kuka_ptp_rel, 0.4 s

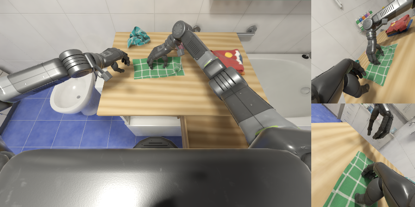R joints 63 8 -48 52 78 -80 -67, 562 -14 835, 1 1 -100, -8 100 1, 56, tips 15 11 124, 21 82 125, 4 82 125, -12 83 122, -27 85 109. L joints 62 62 -72 122 41 -39 39, 479 152 922, 28 -20 -94, -77 53 -34, 24, tips 15 -27 125, 21 -66 126, 4 -66 125, -12 -67 121, -28 -69 109. Torso joints 284. Base. Head 0 62. Camera 78 1 1352, 43 0 -90, 0 -100 0

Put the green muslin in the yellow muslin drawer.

R: PTP_REL {A1 0.05, A2 -0.01, A3 -0.05, A4 0.01, A5 -0.07, A6 0.01, A7 0.00}
R: GRIP(44.5)
R: SET_thumb({thumb_x 0.4, thumb_y 7.6, thumb_z 0.5})
R: SET_index({index_x 0.0, index_y -8.8, index_z -0.1})
R: SET_middle({middle_x 0.1, middle_y -8.5, middle_z 0.4})
R: SET_ring({ring_x 0.0, ring_y -8.7, ring_z 0.0})
R: SET_little({little_x 0.1, little_y -7.6, little_z 0.0})
L: GRIP(24.2)
